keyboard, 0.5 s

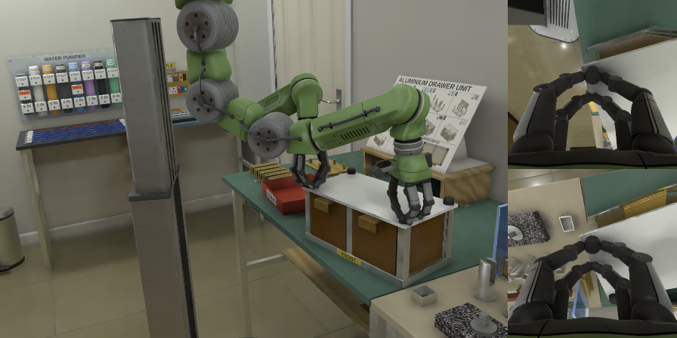R 330 443 984, 10 99 3, -28 0 96, 19, tips 18 -17 146, 18 18 146, -18 4 146, -18 -6 146. L 134 443 1231, 3 99 -10, 96 0 28, 20, tips 19 18 146, 18 -18 146, -18 -5 145, -18 5 146. Base. Camera 621, -2 30 95, 100 6 0

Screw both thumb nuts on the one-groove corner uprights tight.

R> a2 f1 s13 e40 x15 L> a13 w1 e40 x15
